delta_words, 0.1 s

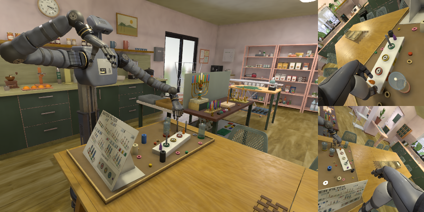R -272 36 840, 0 100 0, 100 0 -4, 96, tips 15 -12 123, 21 106 124, 4 106 125, -13 107 122, -28 104 102. L 145 441 1240, 0 100 0, -38 0 93, 13, tips 15 -27 124, 15 -66 125, 7 -44 74, -10 -40 66, -22 -39 60. Base. Camera 1361, 1 27 96, 100 -3 0

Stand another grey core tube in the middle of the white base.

R right 0 L right 15 down 5 away 47 cw 1 open 1t500500500i500500500m500500500r500500499l500500500
